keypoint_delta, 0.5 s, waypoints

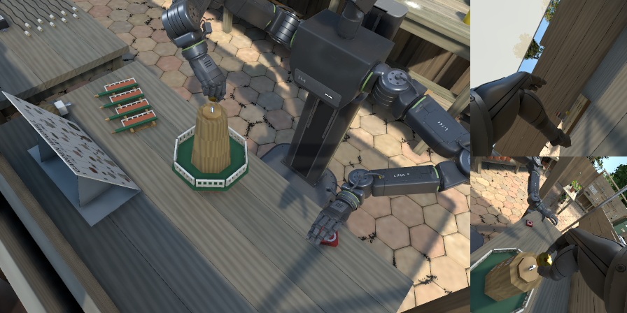R -13 581 628, 1 100 -1, 73 -1 -68, 13, tips 13 21 104, 13 56 105, 5 38 53, -9 36 47, -18 35 43. L 289 802 332, -34 66 -67, 64 68 35, 81, tips 13 19 98, 17 -97 101, 3 -98 100, -11 -98 98, -24 -96 80. Base. Camera 972, 6 80 59, 100 -8 0

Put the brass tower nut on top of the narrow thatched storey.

R497511501512500491492500510t501515496i502485495m500500500r500500500l500500500 L500500500t500501500i500497497r500500500l500500500 B500500500
